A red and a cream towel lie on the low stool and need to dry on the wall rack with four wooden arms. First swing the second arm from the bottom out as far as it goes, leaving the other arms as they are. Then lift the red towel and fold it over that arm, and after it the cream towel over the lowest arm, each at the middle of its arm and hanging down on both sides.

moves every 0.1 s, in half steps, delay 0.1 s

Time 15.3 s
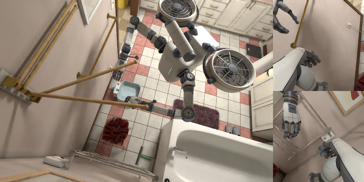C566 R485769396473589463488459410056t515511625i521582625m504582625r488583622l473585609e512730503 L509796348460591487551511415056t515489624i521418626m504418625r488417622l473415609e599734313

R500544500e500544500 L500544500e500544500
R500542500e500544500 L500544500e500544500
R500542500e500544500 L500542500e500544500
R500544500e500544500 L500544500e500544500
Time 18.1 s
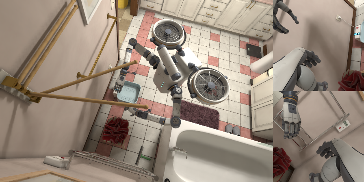C566 R485830396473589463488459410056t515511625i521582625m504582625r488583622l473585609e512793503 L509857348460591487551511415056t515489624i521418626m504418625r488417622l473415609e599796313

L500504500
hold
hold
hold
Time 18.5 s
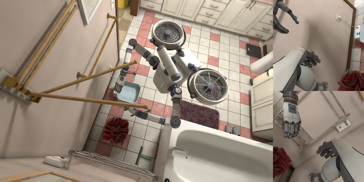C566 R485831396473589463488459410056t515511625i521582625m504582625r488583622l473585609e512794503 L509858348460591487551511415056t515489624i521418626m504418625r488417622l473415609e599798313

hold
R500506500 L500506500
R500514500e500514500 L500514500e500514500
R500524500e500524500 L500524500e500524500
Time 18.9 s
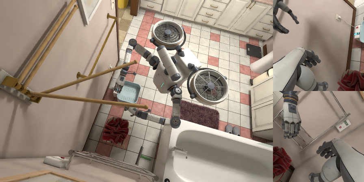C566 R485832396473589463488459410056t515511625i521582625m504582625r488583622l473585609e512794503 L509858348460591487551511415056t515489624i521418626m504418625r488417622l473415609e599798313

R500530500e500532500 L500532500e500532500
R500536500e500536500 L500538500e500536500
R500546500e500540500 L500546500e500542500
R500550500e500544500 L500550500e500546500
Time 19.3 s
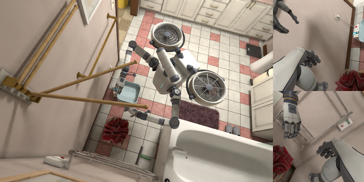C566 R485838396473589463488459410056t515511625i521582625m504582625r488583622l473585609e512801503 L509865348460591487551511415056t515489624i521418626m504418625r488417622l473415609e599804313

R500550500e500546500 L500550500e500546500
R500550500e500548500 L501548502e500546500
R500544500e500546500 L500544500e500544500
R500540500e500544500 L500540500e500544500
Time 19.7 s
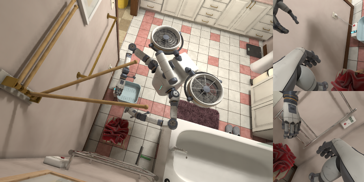C566 R485850396473589463488459410056t515511625i521582625m504582625r488583622l473585609e512811503 L509877348460591487551511415056t515489624i521418626m504418625r488417622l473415609e599815313

R500542500e500544500 L500542500e500544500
R500544500e500544500 L500544500e500544500
R500544500e500544500 L500546500e500544500
R500546500e500544500 L500546500e500544500
